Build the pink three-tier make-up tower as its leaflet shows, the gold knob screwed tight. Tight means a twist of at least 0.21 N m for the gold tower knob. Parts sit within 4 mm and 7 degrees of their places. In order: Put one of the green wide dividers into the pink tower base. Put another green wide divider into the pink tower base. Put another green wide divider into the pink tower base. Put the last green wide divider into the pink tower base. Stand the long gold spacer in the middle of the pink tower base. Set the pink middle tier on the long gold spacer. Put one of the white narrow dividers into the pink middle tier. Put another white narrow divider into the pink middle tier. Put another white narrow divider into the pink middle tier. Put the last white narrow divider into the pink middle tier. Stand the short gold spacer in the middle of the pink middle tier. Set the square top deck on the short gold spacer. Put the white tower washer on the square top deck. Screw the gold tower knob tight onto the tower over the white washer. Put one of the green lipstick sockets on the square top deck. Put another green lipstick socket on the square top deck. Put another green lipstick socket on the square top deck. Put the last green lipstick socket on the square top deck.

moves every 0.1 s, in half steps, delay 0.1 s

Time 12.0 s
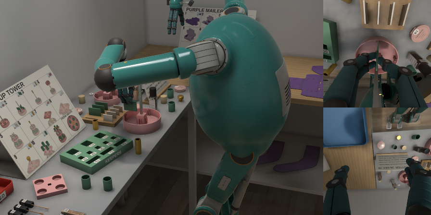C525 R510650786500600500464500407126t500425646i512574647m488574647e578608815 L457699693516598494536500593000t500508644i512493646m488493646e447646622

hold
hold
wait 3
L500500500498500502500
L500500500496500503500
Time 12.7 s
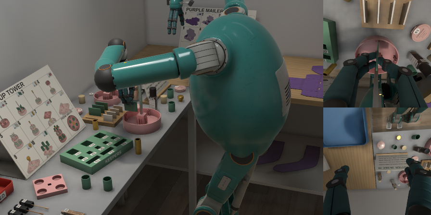C525 R510650786500600500464500407126t500425646i512574647m488574647e578608815 L458699693516598494536500593000t500508644i512493646m488493646e447647622

L502500500496500501500
L502500500496500501500
hold
L500500500496500501500
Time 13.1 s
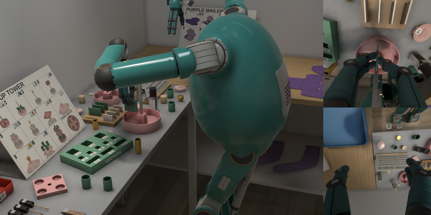C525 R510650786500600500464500407126t500425646i512574647m488574647e578608815 L458699692515598491536503593000t500508644i512493646m488493646e447646623

L500500500496500501500
L500502502
L500506500498500502500
L502510500
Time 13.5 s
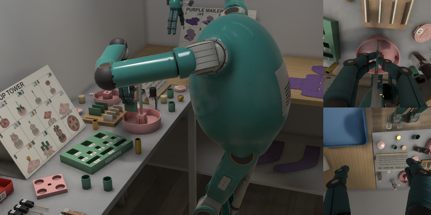C525 R510650786500600500464500407126t500425646i512574647m488574647e578608815 L458700693515598489536505593000t500508644i512493646m488493646e447646624

L502512500
L500512500
L500510500
L500510500
